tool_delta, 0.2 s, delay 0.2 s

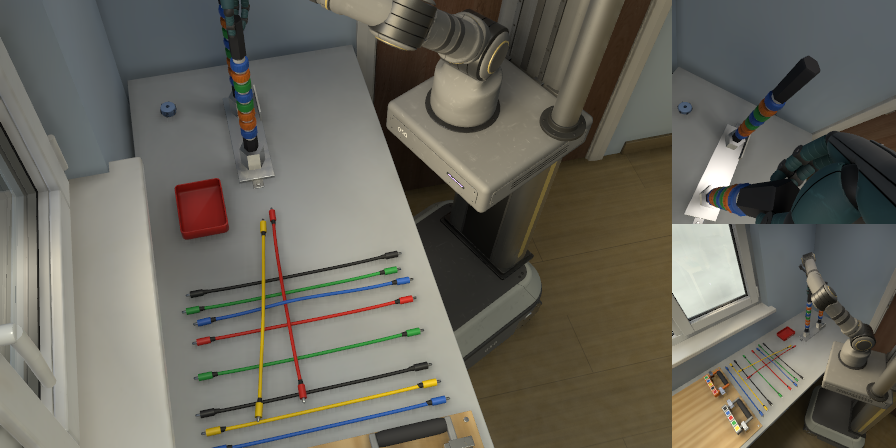R -186 952 1094, -7 94 -33, 19 34 92, 25, tips 12 21 104, 19 58 105, 5 58 105. Base. Camera 1344, 0 82 57, 100 0 0

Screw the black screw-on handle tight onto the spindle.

R500500500501498497501t500499500i500501500m500501500 B500500500
